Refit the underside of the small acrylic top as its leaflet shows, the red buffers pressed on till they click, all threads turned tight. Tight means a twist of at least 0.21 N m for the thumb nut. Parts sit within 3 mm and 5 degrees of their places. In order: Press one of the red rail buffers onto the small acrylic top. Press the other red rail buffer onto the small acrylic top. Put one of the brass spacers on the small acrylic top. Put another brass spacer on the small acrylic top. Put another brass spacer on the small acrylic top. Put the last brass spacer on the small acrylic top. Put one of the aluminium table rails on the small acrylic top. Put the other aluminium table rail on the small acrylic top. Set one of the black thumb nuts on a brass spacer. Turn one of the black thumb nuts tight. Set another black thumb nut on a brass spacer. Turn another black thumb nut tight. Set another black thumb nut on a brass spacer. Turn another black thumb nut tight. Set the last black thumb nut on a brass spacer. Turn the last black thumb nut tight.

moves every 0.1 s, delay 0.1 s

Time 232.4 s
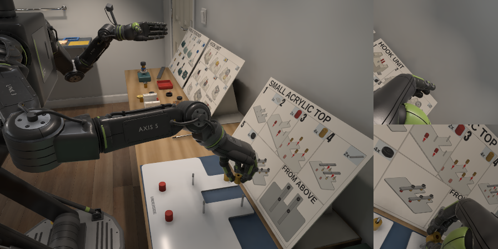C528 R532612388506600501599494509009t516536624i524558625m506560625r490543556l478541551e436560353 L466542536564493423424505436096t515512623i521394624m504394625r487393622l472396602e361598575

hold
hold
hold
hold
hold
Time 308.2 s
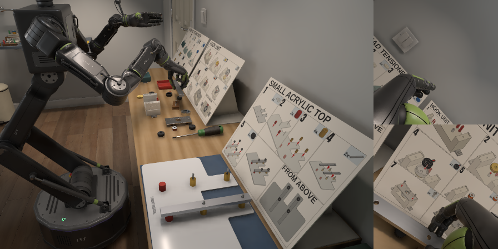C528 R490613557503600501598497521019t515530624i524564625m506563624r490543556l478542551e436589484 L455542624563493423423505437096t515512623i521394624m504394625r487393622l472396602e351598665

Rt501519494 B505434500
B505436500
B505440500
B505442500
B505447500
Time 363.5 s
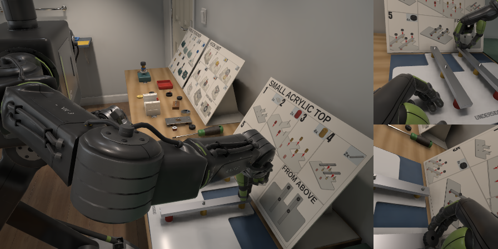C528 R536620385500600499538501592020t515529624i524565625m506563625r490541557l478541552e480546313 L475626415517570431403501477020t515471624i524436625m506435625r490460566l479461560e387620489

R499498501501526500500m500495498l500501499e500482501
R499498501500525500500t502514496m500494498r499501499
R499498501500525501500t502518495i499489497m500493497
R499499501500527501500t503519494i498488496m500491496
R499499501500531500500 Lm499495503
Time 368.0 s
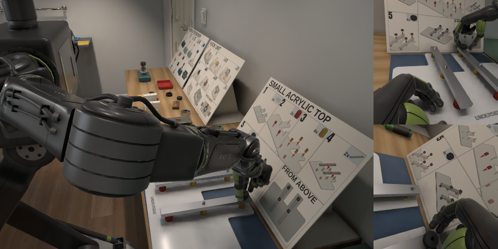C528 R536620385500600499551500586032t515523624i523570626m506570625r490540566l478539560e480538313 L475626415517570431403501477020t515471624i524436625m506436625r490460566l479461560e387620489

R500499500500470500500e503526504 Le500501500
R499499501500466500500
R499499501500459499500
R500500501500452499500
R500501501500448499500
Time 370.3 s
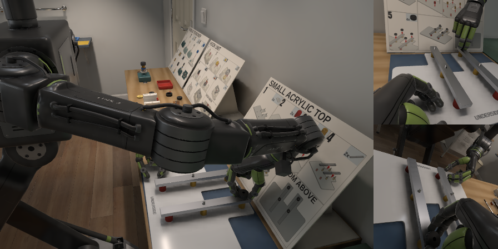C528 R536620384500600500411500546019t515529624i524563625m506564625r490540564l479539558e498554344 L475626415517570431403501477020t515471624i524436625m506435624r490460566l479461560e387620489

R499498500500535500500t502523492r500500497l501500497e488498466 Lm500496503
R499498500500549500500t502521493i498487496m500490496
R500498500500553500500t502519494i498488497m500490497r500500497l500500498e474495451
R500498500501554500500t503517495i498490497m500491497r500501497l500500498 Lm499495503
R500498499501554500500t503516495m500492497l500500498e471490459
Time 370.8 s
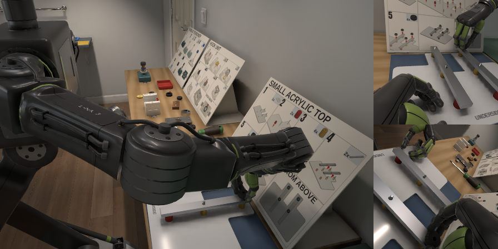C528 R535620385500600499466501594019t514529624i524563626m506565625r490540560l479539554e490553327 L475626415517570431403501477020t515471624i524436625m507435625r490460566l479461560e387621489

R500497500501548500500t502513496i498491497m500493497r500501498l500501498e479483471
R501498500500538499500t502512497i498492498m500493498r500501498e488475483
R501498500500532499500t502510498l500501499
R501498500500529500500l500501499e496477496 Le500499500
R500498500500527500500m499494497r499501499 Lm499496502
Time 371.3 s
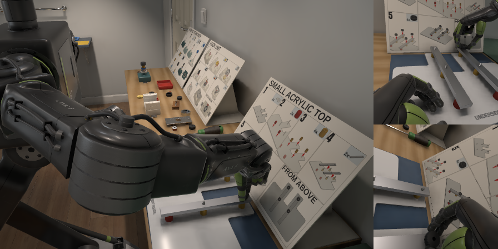C528 R535621385500600500541500591021t515529624i524564626m507565626r490541557l478540552e481544313 L475626415517570431403501477020t515471624i524436625m506435626r490460566l479461560e387621489

R500498500500524500500t502510498i499493498m499495498l500501499
R500498500500523500500t501508498r500501499
R500498500500523500500i499494498r500501499
R499499500500525500500t501507498m500496498
R499499500500531500500r500501500
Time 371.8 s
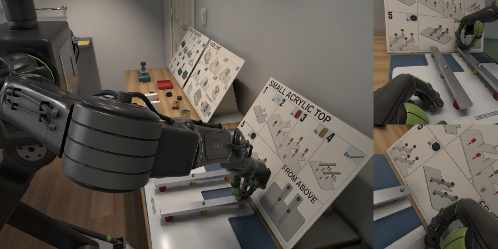C528 R535620385500600500577500564021t515529624i524564626m506565625r490543556l478542551e480537313 L475626415517570431403501477020t515471624i524436625m506436625r490460566l479461560e387621489

R500498500500536500500m500495498
R500498500500541500500t502510497i498492497m500493498e513507514
R500499501500547501500t502512497i498491497
R500499501500552501500t501513496i498490497m500493497
R499499501500554501500t501514496m500493497e526506537 Lm500495502
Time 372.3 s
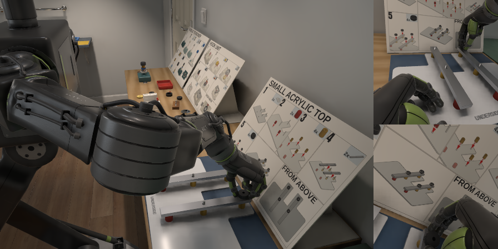C528 R536620385500600500600500494020t515529624i524563626m506564625r490543556l478542551e485542318 L475626415517570431403501477020t515471624i524436625m506436625r490460566l479461560e387620489

R499499501500554501500
R499499501499554501500t502515496
R499500501499553501500e517511539
R499500501500553502500
R498499501500543502500
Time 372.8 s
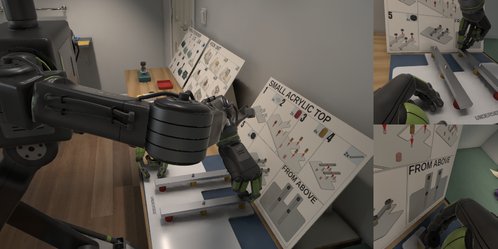C528 R536620385500600500548500412020t515529624i524563626m507564625r490543556l478542551e497547339 L475626415517570431403501477020t515471624i524436625m506436625r490460566l479461560e387620489

R498499501500523501500
hold
Rt501513496
Rm499494498
Rt501507498i499495499m500497499
Rt500501500i500499500m500499500
Rt500498500i500502500m500502500
Rt500496500i500504500m500504500
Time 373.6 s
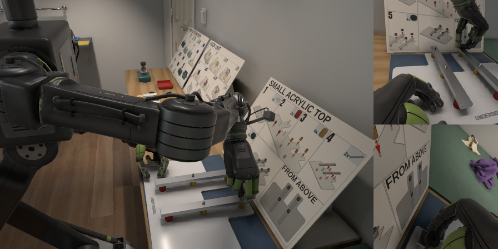C528 R536620385500600500519500402021t515528624i524564626m507565625r490543556l478542551e499551346 L475626415517570431403501477020t515471624i524436625m506436625r490460566l479461560e387620489

Rt500495500i499507500m500505500r500499502l500499501
R499500501t500496500i499506499m500505500r500498503l500499504
Rt500498500m500502500r500498507l500499503 Lm499495503
Ri500500499r500500505l501499505
R500499500500490500500r500499503
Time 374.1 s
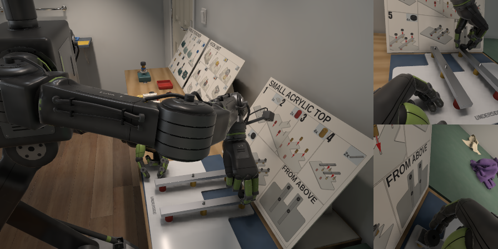C528 R536620385499600500519500402033t515523624i523572625m506571625r490541559l478540554e499551346 L475626415517570431403501477020t515471624i524436625m506435625r490460566l479461560e387620489

R500498500500469499500r500500502l500500503e495488481
R500498499500453499500r500500502l500500502
R499498499500447499500r500500502l500500502
R499498500500446499500r500500502e482489461
R500498500500446499500
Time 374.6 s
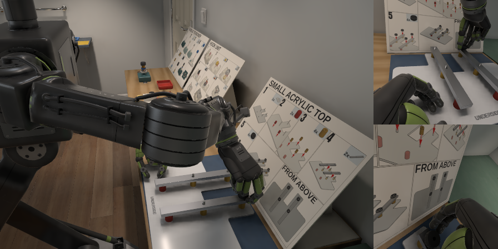C528 R536620385499600500572500431033t515523624i523571625m506571625r490541564l478540558e495546335 L475626415517570431403501477020t515471624i524436625m506436626r490460566l479461560e387620489

R500498500500447499500r500499501l501499501e476491460
R499499499500447499500
R500499499500450499500e476491471 Lm500495502
R500499499500457499500e484486482
R500499500500461500500
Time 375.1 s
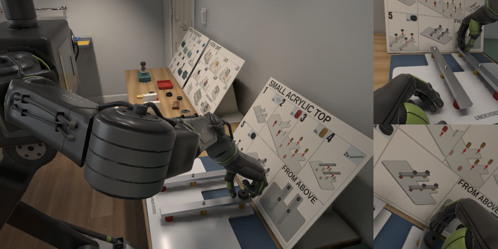C528 R535620385500600499597501523033t515523624i523571625m506571625r490540566l479539560e483541316 L475626415517570431403501477020t515471624i524436625m506436626r490460566l479461560e387620489

R501498501501467500500
R501499500501473500500
R501499500500478499500 Lm499495502
R501499500500480499500
R501499500500479500500e499508498
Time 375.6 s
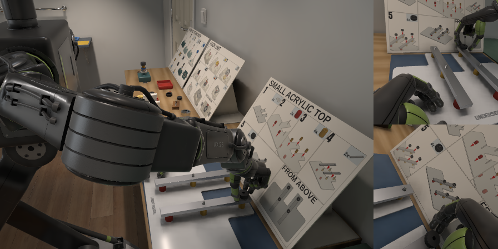C528 R535620385500600499568500573033t515523624i523571625m506571625r490540566l479539560e481535314 L475626415517570431403501477020t515471624i524436625m506436625r490460566l479461560e387620489

R501499501500477500500e498521496
R500500500500473500500e498529496 Le501501500
R499499500500470500500e501530500 Lm499495502e499498501
R500499501500469499500e504528506
R499500501500461499500
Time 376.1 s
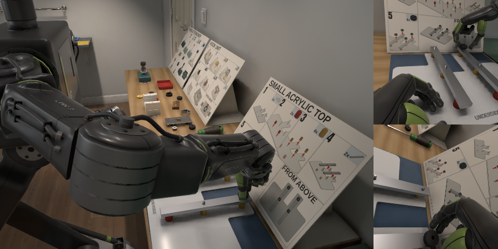C528 R536620384500600500528500596033t515523624i523571625m506571625r490540566l479539560e481545313 L475626415517570431403501477020t515471624i524436625m506435625r490460566l479461560e387620489

R499500501500451500500
R500500502500447500500 Lm500496502
R500500502500447499500
R500500501499446499500
R500500501499448499500e524498551
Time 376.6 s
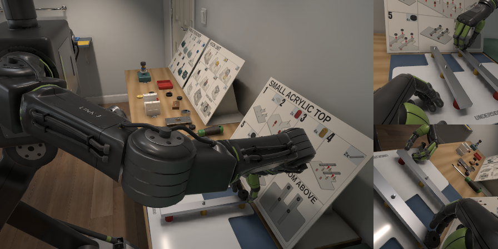C528 R535620385500600501444499583033t515523624i523571625m506571625r490540566l479539560e491554330 L475626415517570431403501477020t515471624i524436625m506436625r490460566l479461560e387620489

R500499501499467499500
R500498500499488499500
R500498499
hold
R500499500499500500500
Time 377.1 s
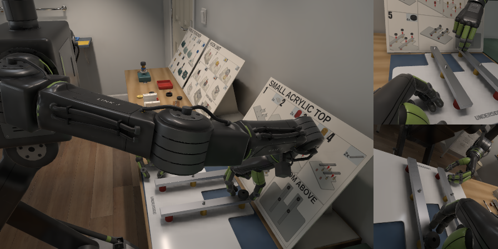C528 R536620385500600502411499545033t515523624i523571625m506571625r490540566l479539560e497554343 L475626415517570431403501477020t515471624i524436625m507436625r490460566l479461560e387621489

hold
Rt500504500i500497500m500495500
hold
R499499501t500504500i500497500m500495500
Rt500504500i500497500m500496500 Lm499495503
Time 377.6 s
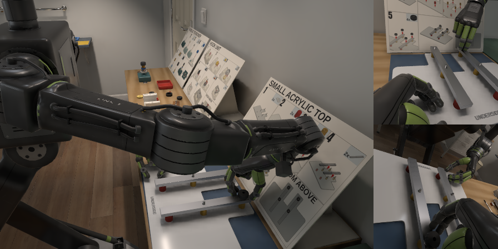C528 R536620384500600501411500545027t515526624i523569625m506567625r490540566l479539560e498554344 L475626415517570431403501477020t515471624i524436625m506436625r490460566l479461560e387621489

Rt500499500i500497500
Ri500497501m500499500
Rt500501500i500499501
Rt501513497i500497499m499494498r500500499l500501499
Rt501520495i499494497m499491496r500500497l500500497
Ri499494497m499491496l501500497
R499499501500510500500t502518495i499493498m500490496r500500497l501500497
R499498500500531500500t502520494i499492498m500489496r500500497l501501497
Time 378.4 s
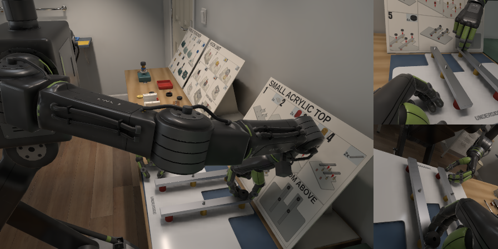C528 R536620385500600501411500545020t515529624i523564624m506564625r490540563l479539557e498554344 L475626415517570431403501477019t515471624i524436625m506436625r490460566l479461560e387621489

R499498500500548500500t502521493e481497455
R500498499500553501500m500488495r500500497l500500498
R500497499500554501500t502522492i498491497r500500497l500500498
R500497500500554500500i498490497m500487494l500500498e473490459
R500497500501549499500t502520493i498491497m499487495r499501498l500501498e476484467
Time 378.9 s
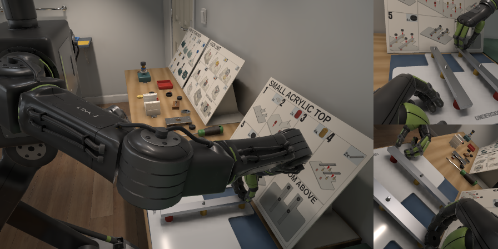C528 R536621385500600499471501596020t515530624i524565625m506564625r491540559l479540554e487553323 L475626415517570431403501477020t515471624i524436625m506436625r490460566l479461560e387620489

R500497500501540499500t501519494i499491497m499488495e483479478
R500497501501533500500t501518494r500501499l500501499e493474489 Lm500495502
R501497501500530500500t501517494r500501499l500501499e496472496
R500497500500528500500i499492497m500489495
R500497500500525500500i498492498r500501499l500501499
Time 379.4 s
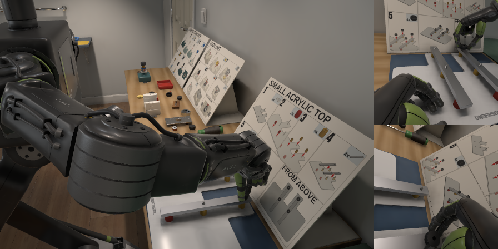C528 R535621385500600499544501590020t516530624i524565625m506564625r490541557l479541552e480541313 L475626415517570431403501477020t515471624i524436625m506436625r490460566l479461560e387620489

R500497500500523500500
R500497501500523500500
R500498501500525500500t500518494i499491497m499488495r499501499
R500498501500531500500
R500498500500536500500
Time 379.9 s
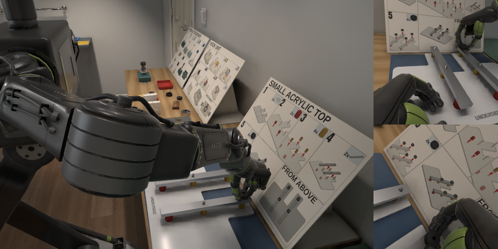C528 R535621385500600499579501562020t516530624i523565625m506564625r490542556l478542551e480538313 L475626415517570431403501477020t515471624i524436625m507436625r490460566l479461560e387620489

R500497501500540500500 Lm499495502
R500498501500546500500e519507521
R500498501501552500500
R500498501500554500500e526506537
R500499501500554501500
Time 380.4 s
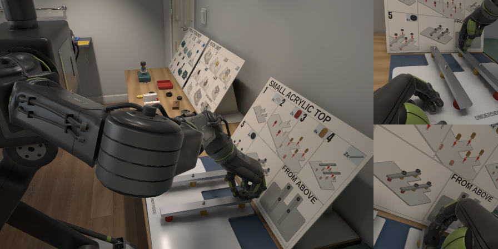C528 R535621385500600500599500486020t516530624i524564625m506564625r490543556l478542551e487544321 L475626415517570431403501477020t515471624i524436625m506435625r490460566l479461560e387620489

R500499501500554502500e522507542
R499499500500554502500t501520493r500501500
R499499500500554502500
R499499500499546502500
R498499501499524501500
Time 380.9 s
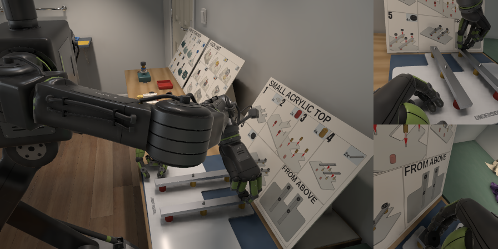C528 R536620385500600501540501408020t515529624i524564624m506564625r490543556l478542551e497550342 L475626415517570431403501477020t515471624i524436625m506435625r490460566l479461560e387620489

R498499501500507500500
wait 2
Rt500513497i499495499m500493498
Rt500502500i500499500m500499500
Rt500498500i500502500m500502500
Rt500496500i500504500m500503500
